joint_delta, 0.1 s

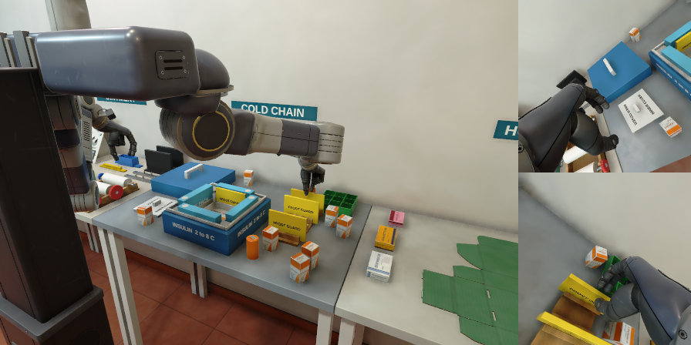R joints 26 75 -100 47 63 -40 36, 704 -211 106, 0 0 -100, 100 0 0, 17, tips 15 31 124, 23 63 125, 6 63 125, -10 40 66, -22 39 59. L joints 53 27 -8 119 32 -113 -24, 383 390 252, 0 0 -100, -100 0 0, 48, tips 15 -15 124, 23 -78 125, 6 -78 125, -10 -40 66, -21 -39 60. Torso joints 709. Base. Camera -312 -538 589, 82 44 -36, 47 -88 0

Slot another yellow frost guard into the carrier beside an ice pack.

R495490501488496509497496t500502500i500499499m500498500r500500500l500500500 L500500500500500500500501t500501500i500500500m501500500r500500500l501500500 B500500500
